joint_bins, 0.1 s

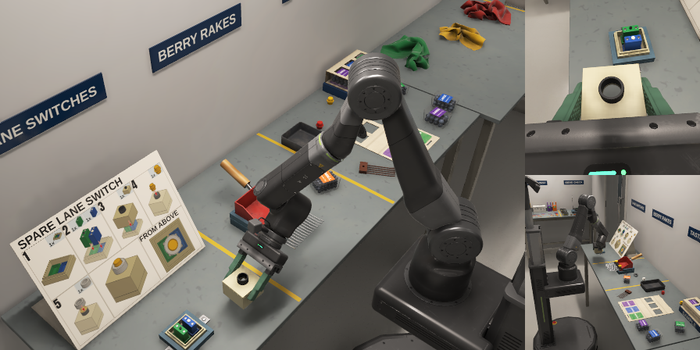R joints -33 38 101 84 39 57, 388 373 97, 4 77 -63, 100 -5 0, 68. Torso joints 437. Base. Camera -202 979 1183, 49 -57 -66, -76 -65 0

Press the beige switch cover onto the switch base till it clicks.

123 131 122 124 127 134 136 128 128 128 128
